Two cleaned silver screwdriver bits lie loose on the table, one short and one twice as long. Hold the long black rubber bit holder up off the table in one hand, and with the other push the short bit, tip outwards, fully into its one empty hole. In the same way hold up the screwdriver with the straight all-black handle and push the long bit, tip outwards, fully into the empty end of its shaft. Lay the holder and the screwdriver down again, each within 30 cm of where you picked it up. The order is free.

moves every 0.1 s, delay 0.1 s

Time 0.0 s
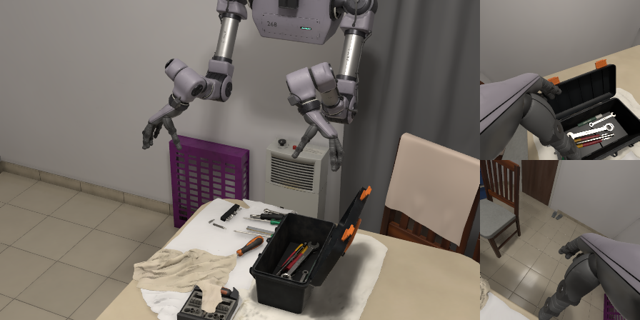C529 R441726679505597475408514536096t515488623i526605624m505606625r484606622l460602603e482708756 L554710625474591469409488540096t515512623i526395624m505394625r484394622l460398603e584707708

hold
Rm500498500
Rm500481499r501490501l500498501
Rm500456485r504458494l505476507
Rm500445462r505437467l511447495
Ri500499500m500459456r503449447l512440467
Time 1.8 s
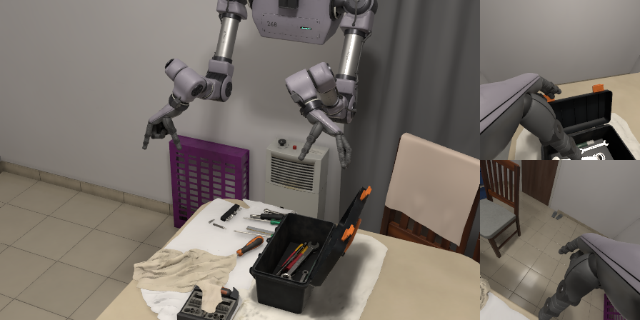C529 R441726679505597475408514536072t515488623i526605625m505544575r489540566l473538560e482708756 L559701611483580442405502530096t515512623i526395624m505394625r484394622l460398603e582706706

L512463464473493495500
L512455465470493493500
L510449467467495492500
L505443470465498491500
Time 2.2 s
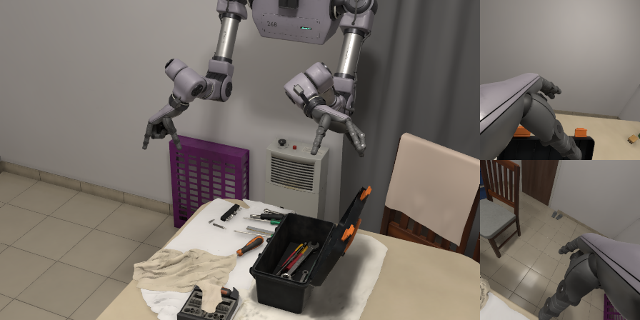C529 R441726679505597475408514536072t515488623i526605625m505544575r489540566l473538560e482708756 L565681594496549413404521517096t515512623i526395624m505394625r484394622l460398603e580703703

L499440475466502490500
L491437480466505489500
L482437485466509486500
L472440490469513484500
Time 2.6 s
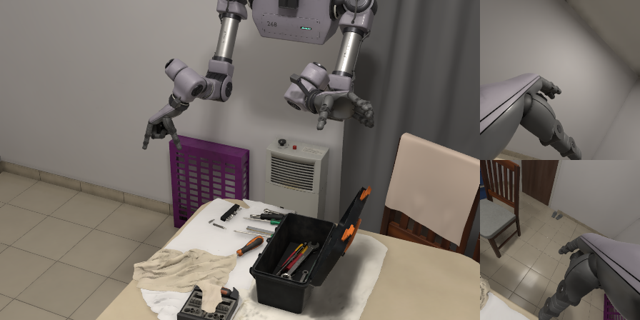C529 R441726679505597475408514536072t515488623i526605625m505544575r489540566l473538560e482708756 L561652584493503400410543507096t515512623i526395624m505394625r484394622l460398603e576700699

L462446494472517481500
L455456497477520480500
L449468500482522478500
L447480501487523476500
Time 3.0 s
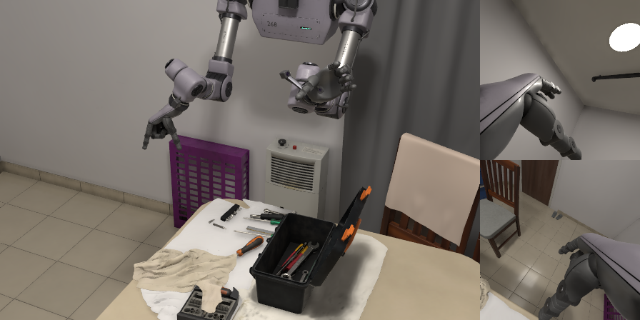C529 R441726679504597475408514536072t515488623i526605625m505544575r489540566l473538560e482708756 L542632583463476410430571510096t515512623i526395624m505394625r484394622l460398603e573696696

L447493501493523473500
L452507500499521472500e498493493
L458519500503519471500
L467529498508516472500
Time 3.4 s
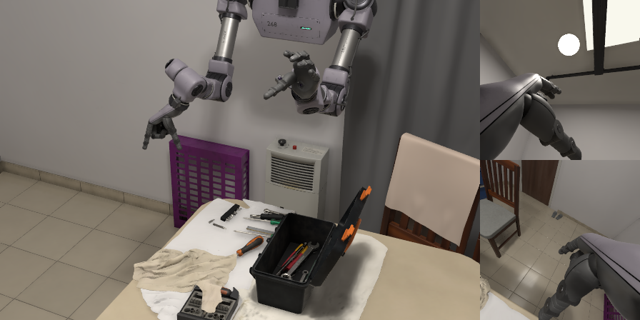C529 R441726679504597475408514536072t515488623i526605625m505544575r489540566l473538560e482708756 L519634584430496429470592524096t515512623i526395624m505394625r484394622l460398603e572692692

L477536496512512472500
L485540495515509473500
L493542495517506475500
L501541496517503478500
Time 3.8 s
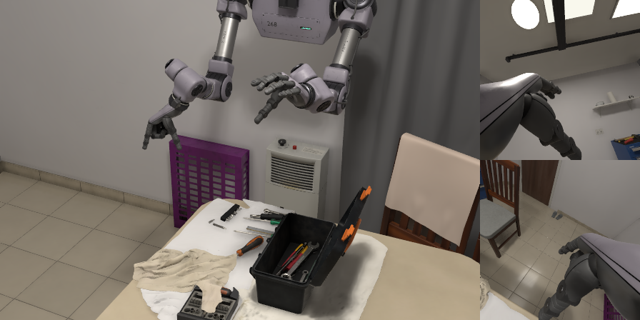C529 R441726679505597475408514536072t515488623i526605625m505544575r489540566l473538560e482708756 L512653582427538443511589545096t515512623i526395624m505394625r484394622l460398603e572690690

L507538496517500480500
L511534497516498482500
L513530498515497485500
L514525499513496487500
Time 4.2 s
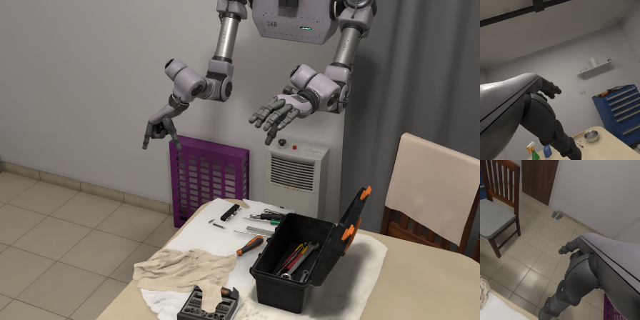C529 R441726679505597475408514536072t515488623i526605625m505544575r489540566l473538560e482708756 L517669581442568455531570565096t515512623i526395624m505394625r484394622l460398603e572688688

L513520499511496489500
L511515500509497492500
L508510500506497495500
L505506500503498497500
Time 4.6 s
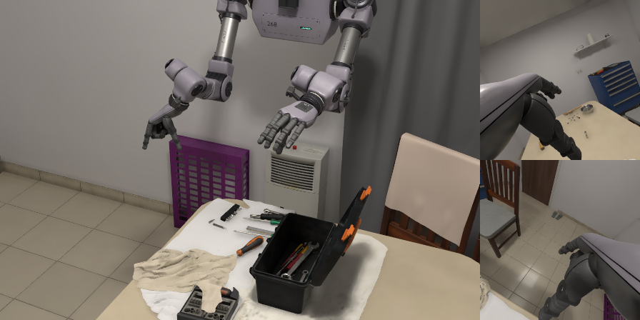C529 R441726679505597475408514536072t515488623i526605625m505544575r489540566l473538560e482708756 L522677581453580462535556575096t515512623i526395624m505394625r484394622l460398603e572688687

hold
L500500500500500499500
hold
hold
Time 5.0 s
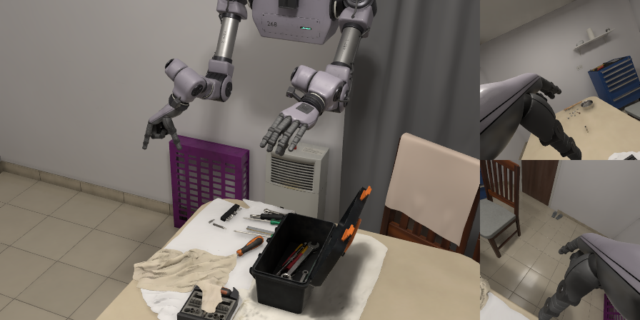C529 R441726679505597475408514536072t515488623i526605625m505544575r489540566l473538560e482708756 L523677581455581463536555576096t515512623i526395624m505394625r484394622l460398603e572687687

R500498500t500503501i500497501
R500496500t500506501i499493501
R500496500t500509501i499491501
Rt500510500i499490500
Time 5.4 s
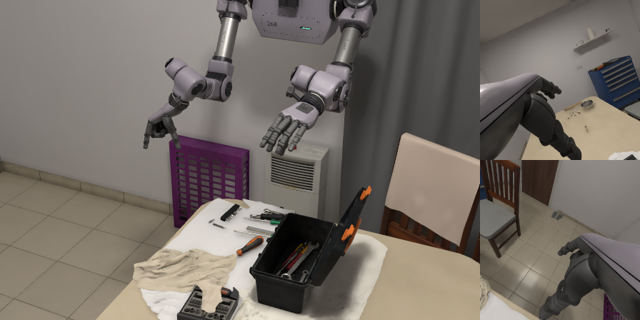C529 R441725679505597475408514536062t515494624i525598626m505544575r489540566l473538560e481708756 L523677581455581463536555576096t515512623i526395624m505394625r484394622l460398603e572687687

Rt500510499i499491498
Rt500511494i499490494
Rt500511489i499490489
Rt500510486i499490487
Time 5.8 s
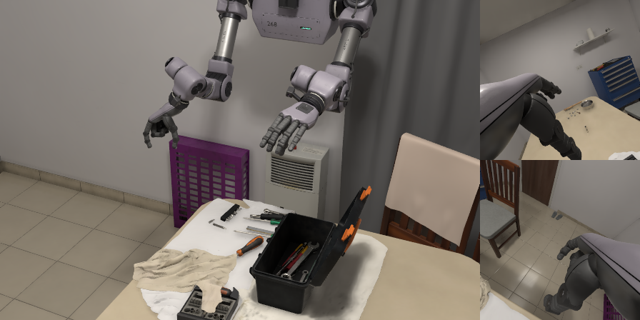C529 R441725679505597475408514536040t515509619i524583620m505544575r489540566l473538560e482708756 L523677581455581463536555576096t515512623i526395624m505394625r484394622l460398603e572687687

Rt500510490i499491490
Rt500510495i499491495
R498501501500502501500t500511498i499490498
R494502502499504503500t500510499i499490499
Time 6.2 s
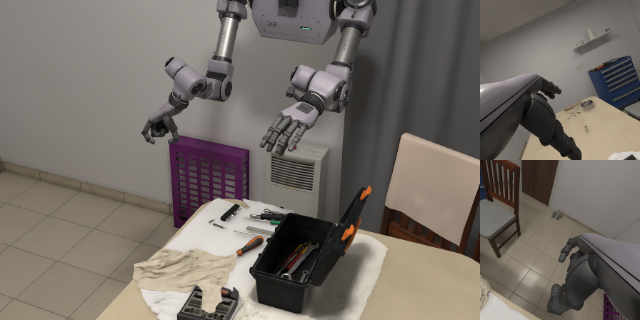C529 R440725679504597475408513537021t515521609i523571610m505544575r489540566l473538560e482708756 L523677581455581463536555576096t515512623i526395624m505394625r484394622l460398603e572687687

R491503503498507505500t500504500i499495500
R488504504497509507500t500504500i499495500
R485504505497511509500t500497499i500498499m500500499r500500499
R483504507496513511500t500495500i500499500
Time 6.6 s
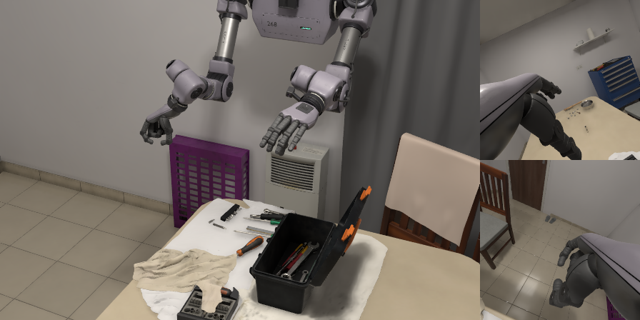C529 R435726681491595472412506548012t515527608i522564609m505544574r489540566l473538560e483709757 L523677581455581463536555576096t515512623i526395624m505394625r484394622l460398603e572687687

R480503509495515513500t500498500i500499500
R479502511494515515500t500503500
R477500513493516518500t500505500m500500501r500500501
R477498515492516521500t500505500
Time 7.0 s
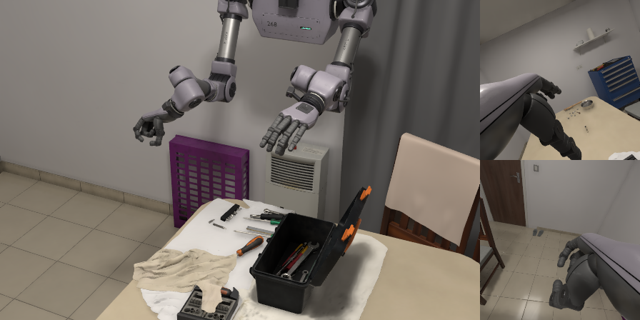C529 R424727685463587468426493567012t515527608i522563609m505544574r489540566l473538560e486710760 L523677581455581463536555576096t515512623i526395624m505394625r484394622l460398603e572687687

R478495516492515523500t501505498i500494498m500500499r500500499l500500499
R478491517490514525500t500499500i500500501m500499500r500501500l500499500
R480488517489512528500t500499500i500501500m500499500l500500501
R484483516489509530500t499500501i500503501m500500501r500500501l500500501
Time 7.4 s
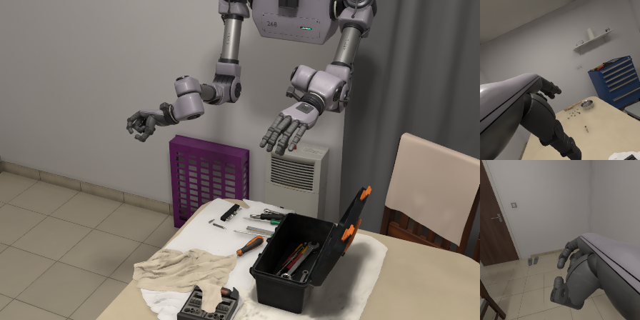C529 R413722693428562468447480582009t516529608i522562609m505543574r489540566l473537560e491712763 L523677581455581463536555576096t515512623i526395624m505394625r484394622l460398603e572687687

R488479514488505531500t500501500
R492474510487500533500t500501500
R497470503488494534500
R504467494489488534500
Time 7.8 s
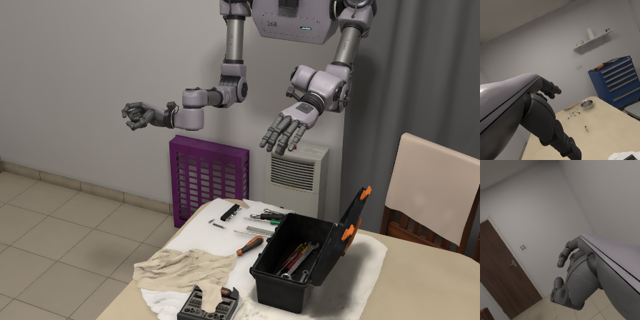C529 R409709696409516461458474587008t515530608i522563609m505543575r489540566l473537560e497714767 L523677582455581463536555576096t515512623i526395624m505394625r484394622l460398603e572687687

R511465484490479533500
R519467473492470530500
R525473464497464525500
R530483458502461519500
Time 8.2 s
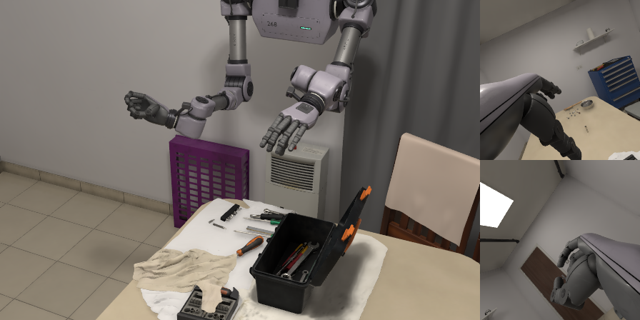C529 R417694684435475428439461569008t515530608i522563609m505544575r489540566l473537560e502715772 L523677582455581463536555576096t515512623i526395624m505394625r484394622l460398603e572687687

R533496459507462511500
R534508461512463505500
R533519465516466500500
R532530470520468496500
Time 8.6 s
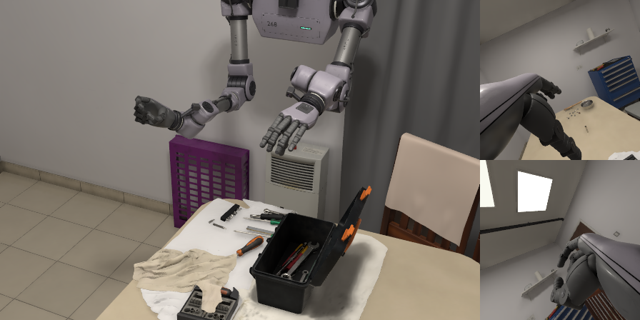C529 R433696666484484403418447522008t515530608i522563609m505544575r489540566l473537560e503716775 L523677581455581463536555576096t515512623i526395624m505394625r484394622l460398603e572687687

R529539478524472491500
R524547487527478488500
R519551496529484486500
R513554504530490484500
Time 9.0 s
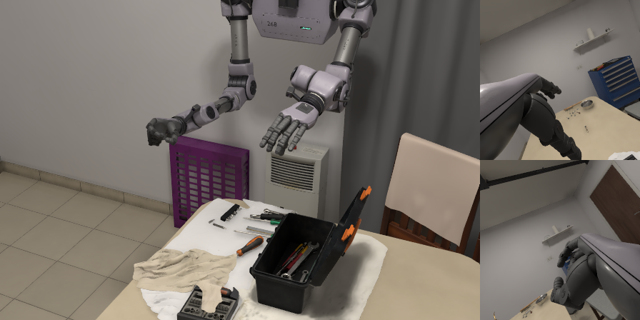C529 R446717659518521404410463475008t515530608i522563609m505544575r489540566l473537560e504717778 L523677581455581463536555576096t515512623i526395624m505394625r484394622l460398603e572687687

R508555513531496484500
R502553522531502485500
R497549529530507485500
R493544535529512486500
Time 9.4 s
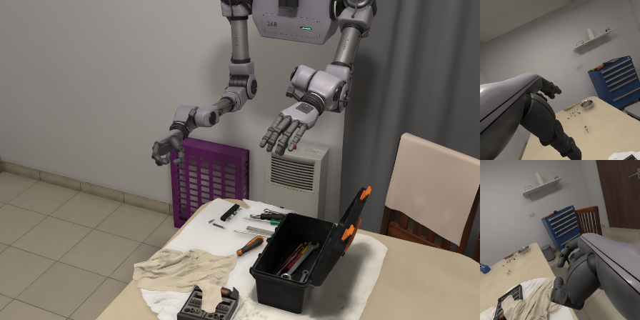C529 R447742669527555421405500468008t515530608i522563609m505544575r489540566l473537560e505717782 L523677581455581463536555576096t515512623i526395624m505394625r484394622l460398603e572687687

R491538541528516489500
R490532544526519492500
R488526545524521494500
R488518545521522496500
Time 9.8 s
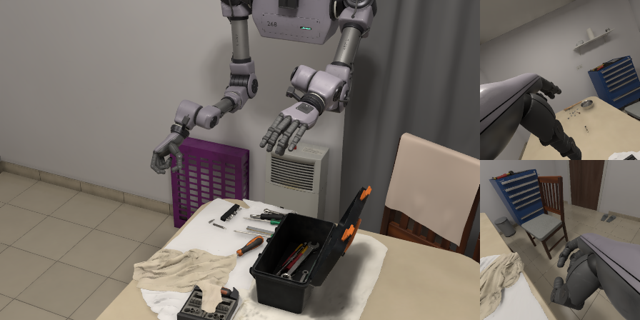C529 R442757689517579441402521499008t515530608i522563609m505544575r489540566l473537560e506717784 L523677581455581463536555576096t515512623i526395624m505394625r484394622l460398603e572687687

R488513546519523498500
R490508544517522500500
R491504542515522501500
R492500538513521502500
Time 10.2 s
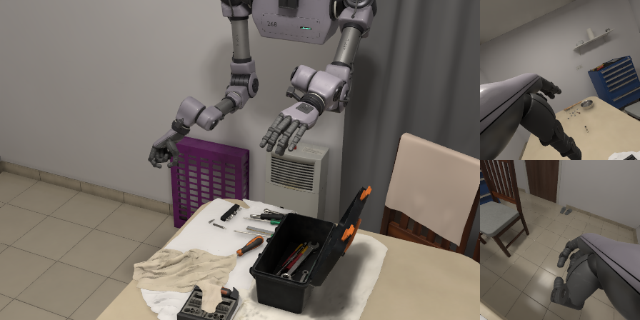C529 R437761709501591460409518537008t515530608i522563609m505544575r489540566l473537560e506718787 L523677581455581463536555576096t515512623i526395624m505394625r484394622l460398603e572687687

R494497533511518503500
R496496530510516504500
R497495526508514504500
R498496521507512503500
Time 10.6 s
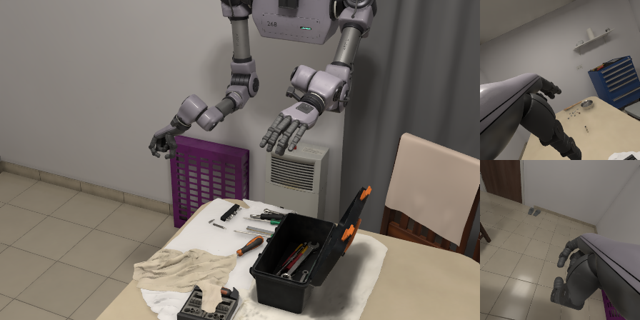C529 R434760723488596474421506561008t515530608i522563609m505544575r489540566l473537560e507718788 L523677581455581463536555576096t515512623i526395624m505394625r484394622l460398603e572687687

R499496515505509503500
R499497510503506502500
R500499506502504501500
R500499502
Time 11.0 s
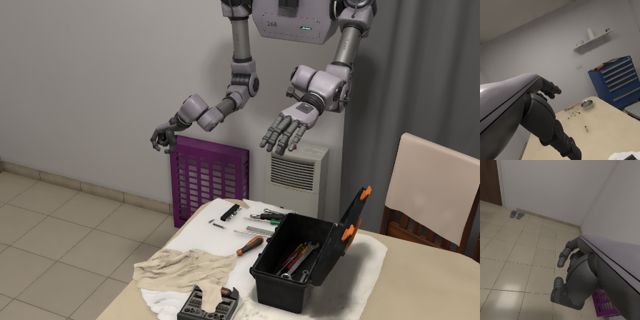C529 R434758729482597481428500569008t515530608i522563609m505544575r489540566l473537560e507718788 L523677581455581463536555576096t515512623i526395624m505394625r484394622l460398603e572687687

hold
R500500500
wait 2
B502504500
B506514500
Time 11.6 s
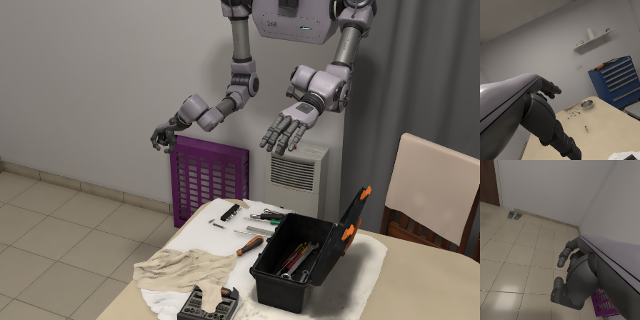C529 R434758729482597481428500569008t515530608i522563609m505544575r489540566l473537560e507718787 L523677581455581463536555576096t515512623i526395624m505394625r484394622l460398603e573687687

B510526500
B514536500
B518545500
B521552501
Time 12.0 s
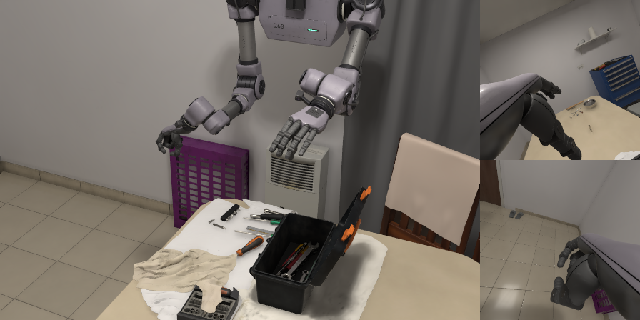C529 R443758720482597481428500569008t515530608i522563609m505544575r489540566l473537560e518718776 L532677572455581463536555576096t515512623i526395624m505394625r484394622l460398603e583687676

B524557501
B524558500
B524559500
B523558500
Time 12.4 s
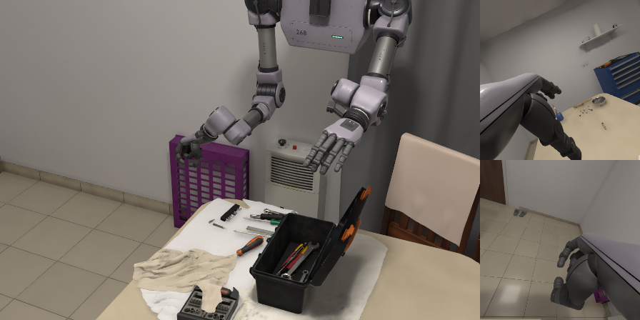C529 R461758700482597481428500569008t515530608i522563609m505544575r489540566l473537560e537718756 L550677552455581463536555576096t515512623i526395624m505394625r484394622l460398603e602687655

B522553501
B519546500
B516539500
B512530500
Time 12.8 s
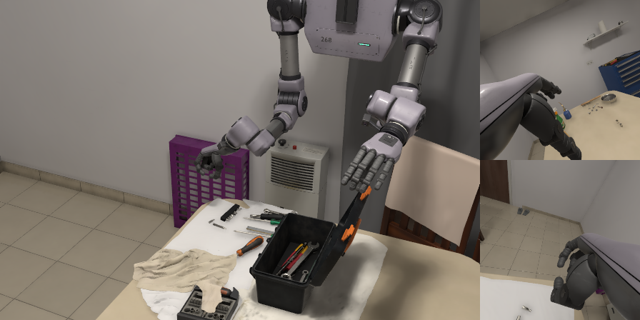C529 R478758682482597481428500569008t515530608i522563609m505544575r489540566l473537560e552718740 L567677535455581463536555576096t515512623i526395624m505394625r484394622l460398603e618687639

B508519500
hold
hold
hold
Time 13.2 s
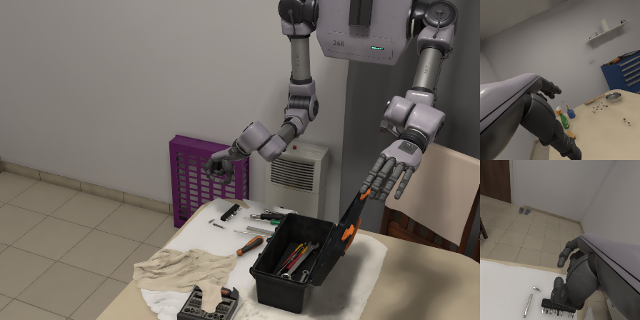C529 R483758676482597481428500569008t515530608i522563609m505544575r489540566l473537560e556718736 L572677529455581463536555576096t515512623i526395624m505394625r484394622l460398603e621687635

hold
hold
hold
hold
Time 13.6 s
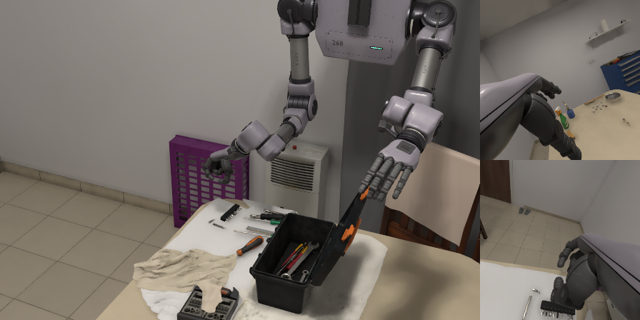C529 R483758677482597481428500569008t515530608i522563609m505544575r489540566l473537560e555718736 L572677530455581463536555576096t515512623i526395624m505394625r484394622l460398603e621687635

R502506500499501501500
R503513499499502502500
R503524500499503502500
R502532500
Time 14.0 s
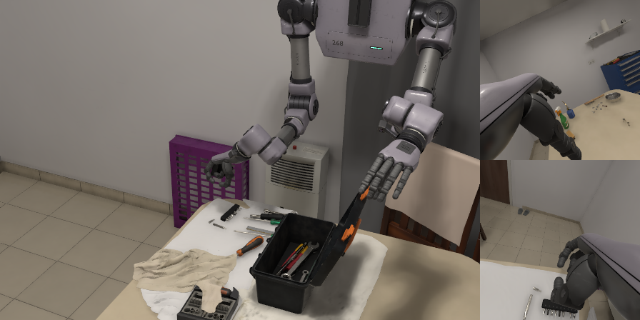C529 R484764677480596481429499571008t515530608i522563609m505544575r489540566l473537560e556718736 L572677530455581463536555576096t515512623i526395624m505394625r484394622l460398603e621687635

R501536502500500500500
R500536503501499499500
R499528503501498498500
R498518502
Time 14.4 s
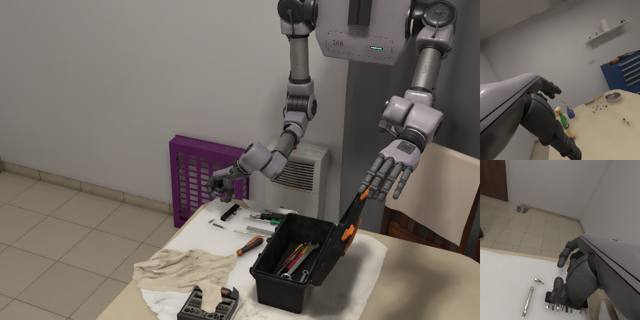C529 R484779678481596481429499570008t515530608i522563609m505544575r489540566l473537560e554718736 L572677530455581463536555576096t515512623i526395624m505394625r484394622l460398603e621687635

R499509501500499499500
hold
hold
hold
R498505499
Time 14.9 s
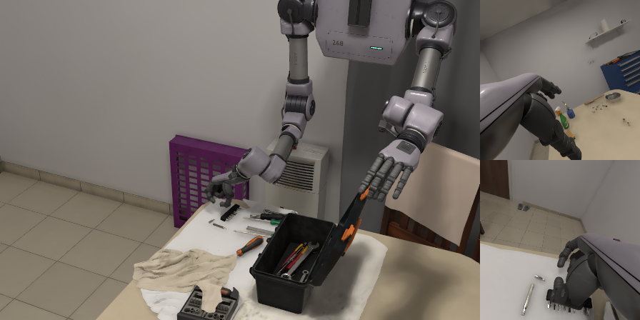C529 R483781678482597481428500570008t515530608i522563609m505544575r489540566l473537560e554718736 L572677530455581463536555576096t515512623i526395624m505394625r484394622l460398603e621687635

R496510497
R494516494
R493520492
R493520493
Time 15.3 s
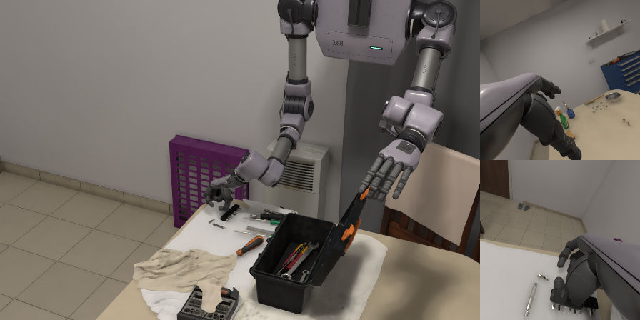C529 R482786676482597481428500570008t515530608i522563609m505544575r489540566l473537560e550718732 L572677530455581463536555576096t515512623i526395624m505394625r484394622l460398603e621687635

R495517495500499500500
R497513497
R499509499
R500506500
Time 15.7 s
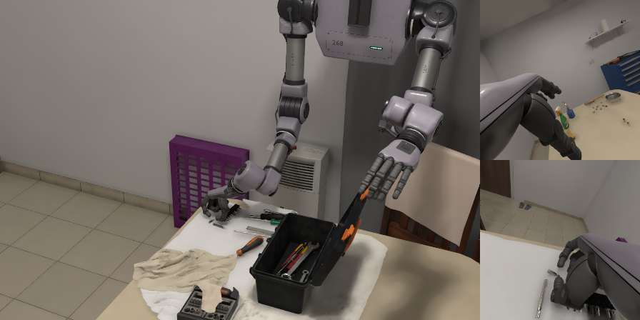C529 R480793674482597481428500569008t515530608i522563609m505544575r489540566l473537560e547717729 L572677530455581463536555576096t515512623i526395624m505394625r484394622l460398603e621687635

R500505500
R500503500
R500502500
hold
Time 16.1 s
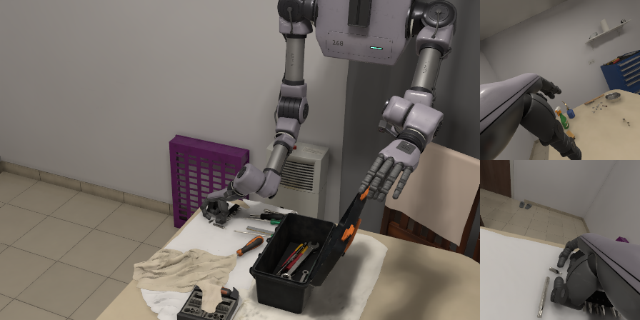C529 R480795674482597481427500569008t516530608i522563609m505544575r489540566l473537560e547717729 L572677530455581463536555576096t515512623i526395624m505394625r484394622l460398603e621687635

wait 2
R500502500
R500503500t500499501
Rt500499502
R500504501
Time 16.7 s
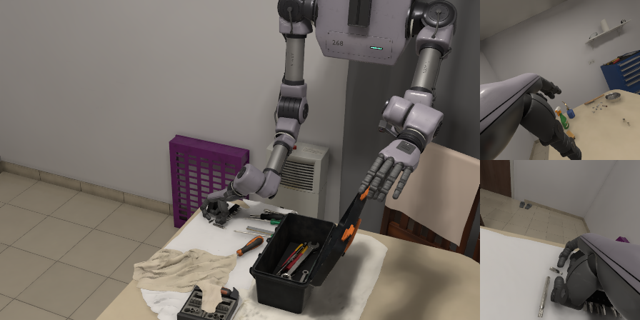C529 R479795674482597481427500569007t516531607i522563609m505544575r489540566l473537560e547717729 L572677529455581463536555576096t515512623i526395624m505394625r484394622l460398603e621687635

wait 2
Ri500501500
Rt499498503
hold
R501502501
R501500501t500497503
R501500501t500497503
hold
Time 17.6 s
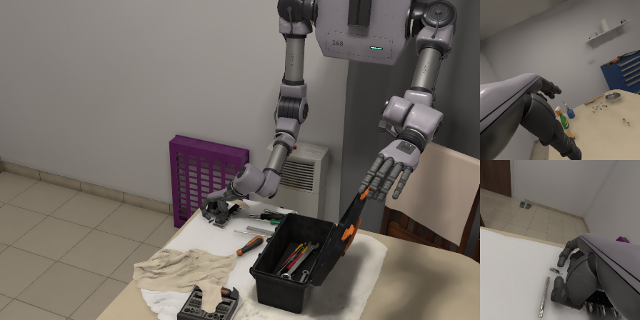C529 R479795674482597481427500569008t516530609i522563609m505544575r489540566l473537560e547717729 L572677530455581463536555576096t515512623i526395624m505394625r484394622l460398603e621687635

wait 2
Rt500503499i500497500
Rt500505499i500495500
hold
Ri500495500
